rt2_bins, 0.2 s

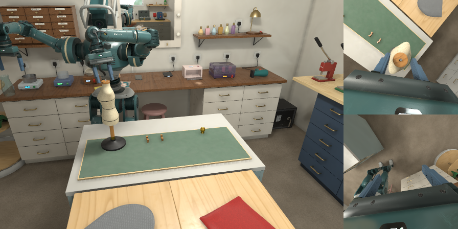R 343 -439 346, 0 0 -100, 0 -100 0, 110. L 546 174 370, 30 27 -92, 68 -74 1, 56. Base. Camera 1579 573 730, -89 -7 -45, -9 100 0

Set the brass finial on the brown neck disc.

0 128 128 128 128 128 128 0 127 129 137 128 128 128 137 128 128 128
